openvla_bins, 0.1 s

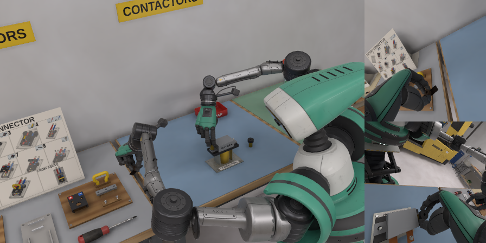R 115 75 1374, 10 85 52, -22 53 -82, 18, tips 13 30 124, 24 62 125, 6 63 125, -10 43 56, -22 42 51. L -169 163 1272, 9 85 51, 76 27 -59, 8, tips 15 -35 124, 23 -59 125, 6 -57 125, -10 -43 56, -22 -42 51. Base. Camera 896, -9 -85 -51

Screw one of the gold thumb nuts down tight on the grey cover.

128 128 128 132 162 148 9 128 128 128 128 128 128 128 128 128 128 128 128 128 128 128 128 128 128 128 128 128 0 128 128 128 128 128 128 128 128 128 128 128 128 128 128 128 128 128 128
